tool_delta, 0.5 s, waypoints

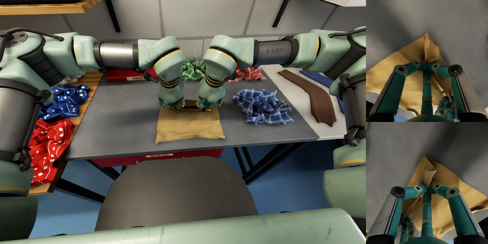R 95 385 397, 0 95 30, 2 30 -95, 0, tips 0 -9 143, 5 4 142, -6 4 142. L -41 386 396, -1 95 31, -2 -31 95, 0, tips 0 9 143, 7 -3 142, -7 -4 143. Base. Head -5 51. Camera 1207, 0 78 62, 100 0 0

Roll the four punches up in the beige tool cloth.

R502517501508499501518t500520487i477485479m523486480 L500484501493500500520t500479486i475513479m526514478 B500500500
